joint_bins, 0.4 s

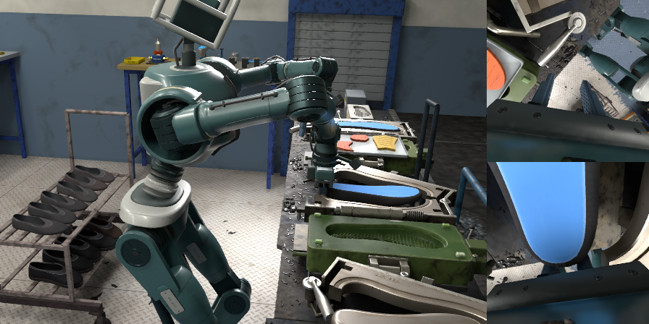R joints 109 9 -122 101 -74 59 -100, 401 -6 129, 1 0 -100, 3 -100 0, 22. L joints 89 62 -76 119 106 -103 -1, 354 239 255, -16 -8 -98, -86 -48 18, 46. Torso joints 380. Base. Camera 359 -1322 743, -13 93 -36, 99 14 2

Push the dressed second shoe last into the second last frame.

128 128 128 128 128 128 128 50 126 120 129 126 111 122 73 106 128 128 128 128
